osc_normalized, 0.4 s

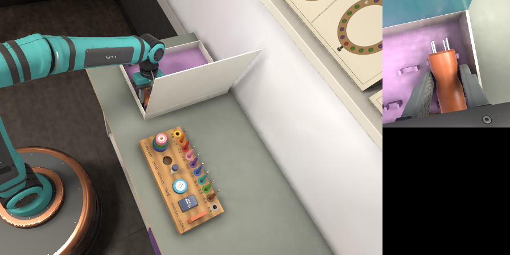R 626 -41 814, -18 -23 -96, -96 24 12, 37. Camera 230 -516 1743, 43 25 -87, 74 -64 18

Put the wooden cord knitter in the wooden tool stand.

[0.000, 0.000, 0.000, 0.000, 0.000, 0.000, 0.43]
